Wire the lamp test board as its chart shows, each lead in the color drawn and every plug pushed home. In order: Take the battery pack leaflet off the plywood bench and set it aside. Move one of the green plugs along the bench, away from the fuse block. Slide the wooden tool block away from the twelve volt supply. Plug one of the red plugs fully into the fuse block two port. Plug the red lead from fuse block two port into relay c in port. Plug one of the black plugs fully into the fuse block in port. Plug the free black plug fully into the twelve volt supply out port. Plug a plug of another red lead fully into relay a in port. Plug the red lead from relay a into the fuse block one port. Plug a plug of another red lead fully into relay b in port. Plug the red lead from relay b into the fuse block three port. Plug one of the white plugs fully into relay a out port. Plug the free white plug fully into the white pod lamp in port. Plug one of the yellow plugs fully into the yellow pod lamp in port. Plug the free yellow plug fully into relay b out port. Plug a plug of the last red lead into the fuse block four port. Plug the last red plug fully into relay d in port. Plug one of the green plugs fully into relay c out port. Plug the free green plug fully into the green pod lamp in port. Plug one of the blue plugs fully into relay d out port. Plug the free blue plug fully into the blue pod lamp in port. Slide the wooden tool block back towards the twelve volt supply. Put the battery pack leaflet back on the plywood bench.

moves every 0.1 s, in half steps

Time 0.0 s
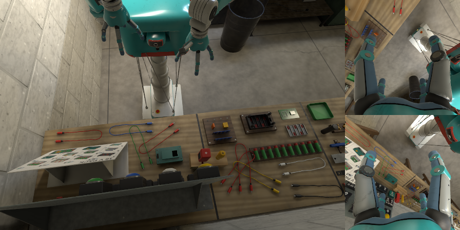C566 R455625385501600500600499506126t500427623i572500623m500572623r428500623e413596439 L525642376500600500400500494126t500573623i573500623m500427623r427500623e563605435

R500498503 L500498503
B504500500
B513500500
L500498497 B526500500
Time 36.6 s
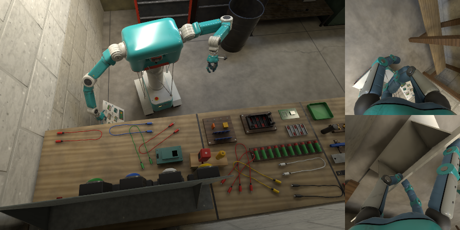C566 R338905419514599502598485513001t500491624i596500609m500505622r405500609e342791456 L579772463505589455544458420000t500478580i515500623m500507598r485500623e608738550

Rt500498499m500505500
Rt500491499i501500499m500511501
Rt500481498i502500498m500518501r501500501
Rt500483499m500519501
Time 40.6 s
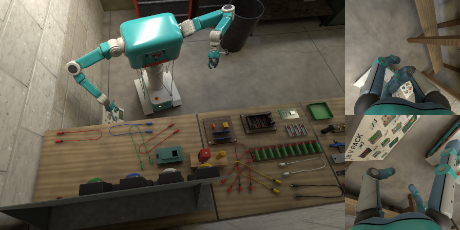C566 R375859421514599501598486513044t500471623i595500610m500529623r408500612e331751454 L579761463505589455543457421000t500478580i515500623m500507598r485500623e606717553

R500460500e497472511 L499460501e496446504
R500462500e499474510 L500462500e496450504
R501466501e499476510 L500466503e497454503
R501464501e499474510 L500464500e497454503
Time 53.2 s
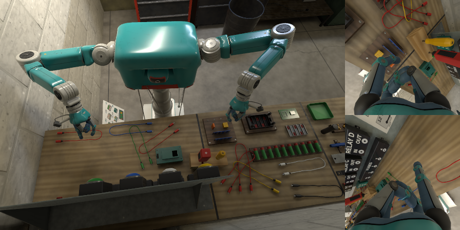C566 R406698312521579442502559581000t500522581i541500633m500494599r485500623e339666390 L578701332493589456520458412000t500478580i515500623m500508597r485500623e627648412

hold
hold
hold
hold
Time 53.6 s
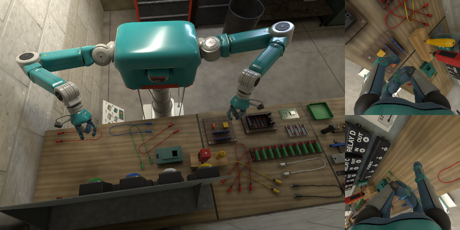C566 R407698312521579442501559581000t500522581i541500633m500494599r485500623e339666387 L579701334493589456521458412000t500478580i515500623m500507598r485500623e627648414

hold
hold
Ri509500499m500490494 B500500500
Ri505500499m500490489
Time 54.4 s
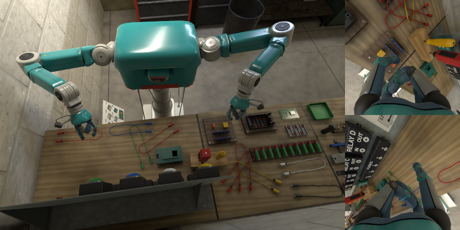C566 R407698312521579442501559581000t500522580i539500632m500493598r485500623e339666387 L579701334493589456521458412000t500478580i515500623m500507598r485500623e627648414

Ri493500499
Ri494500499
Ri494500499
Ri494500498
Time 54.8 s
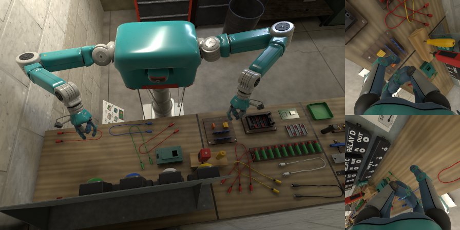C566 R407698312521579442501559581000t500522581i531500631m500494599r485500623e339666387 L579701334493589456521458412000t500478580i515500623m500507598r485500623e627648414

Ri494500498
Ri495500498
Ri506500498
Ri494500497
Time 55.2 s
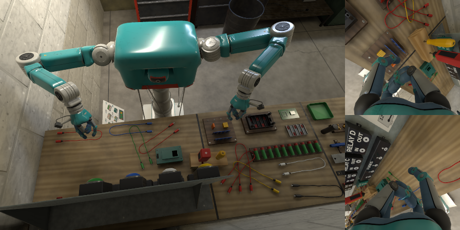C566 R407698312521579442501559581000t500522581i527500628m500493599r485500623e339666387 L579701334493589456521458412000t500478580i515500623m500508597r485500623e627648414

Ri492500496
Ri489500496
Ri492500496
hold
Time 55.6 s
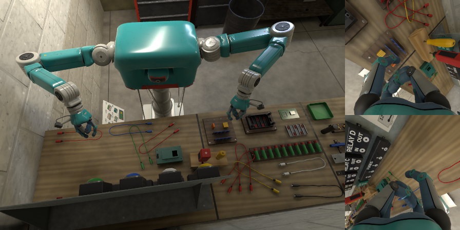C566 R407698312521579442501559581000t500522581i516500624m500494599r485500623e339666387 L579701334493589456521458412000t500478580i515500623m500507598r485500623e627648414

Ri498500499
hold
hold
hold
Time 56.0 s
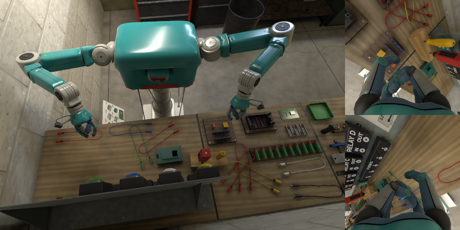C566 R407698312521579442501559581000t500522581i515500623m500494599r485500623e339666387 L579701334493589456521458412000t500478580i515500623m500508598r485500623e627648414

R518510496499498501500
R541524490499496504500
R565540482500496506500
R579548476499496507500
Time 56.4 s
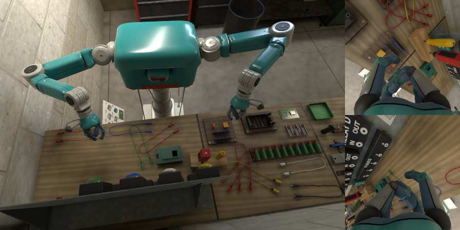C566 R417704309520579443497559581000t500522581i515500623m500493598r485500623e343675377 L579701334493589456521458412000t500478580i515500623m500507598r485500623e627648414

R587552476497494509500
R587552476497494509500
R587552476497494509500
R586552475497492509500
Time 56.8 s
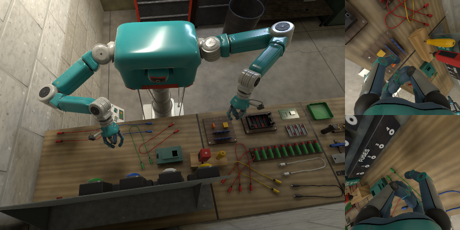C566 R434715304518580442490560579000t500522581i515500623m500494599r485500623e358689358 L579701334493589456521458412000t500478580i515500623m500507598r485500623e627648414

R587552476499492507500
R587552476499494507500
R583554475497494509500
R576558476497494509500
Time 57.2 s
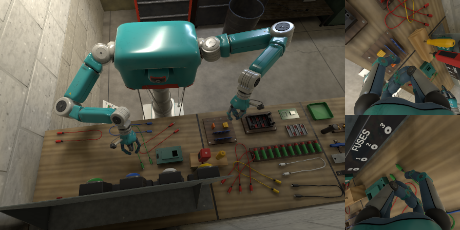C566 R455729298516580442481560578000t500522581i515500623m500493598r485500623e375698346 L579701334493589456521458412000t500478580i515500623m500508597r485500623e627648414

R553564477e551528482
R527562478499498501500
R510548484
R503532491
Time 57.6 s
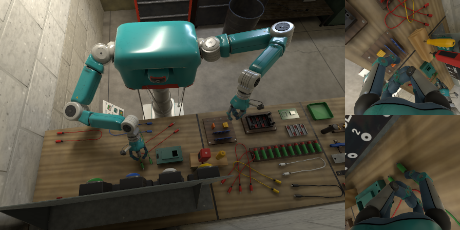C566 R460741293515580442480560577000t500522581i515500623m500494599r485500623e383704344 L579701334493589456521458412000t500478580i515500623m500507598r485500623e627648414

R501516496
hold
R500500500
hold
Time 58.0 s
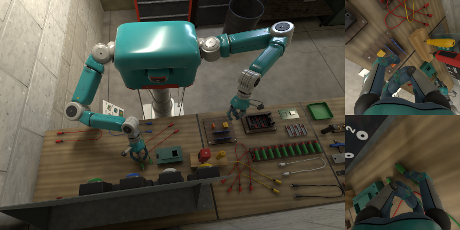C566 R460743293515580442480560577000t500522581i515500623m500493599r485500623e383705345 L579701334493589456521458412000t500478580i515500623m500508597r485500623e627648414

hold
hold
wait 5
R499498499500498500500
R500500497500496500500
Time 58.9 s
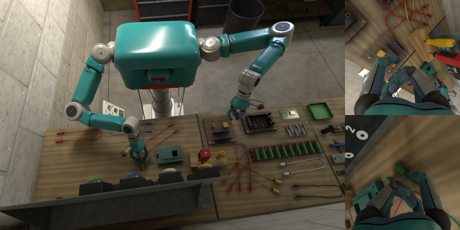C566 R460743293515580442479560577000t500522581i515500623m500493599r485500623e383705345 L579701334493589456521458412000t500478580i515500623m500508598r485500623e627648414

R501502496500496500500
R500502497500496500500
R500500497500496500500
R499500496500496500500
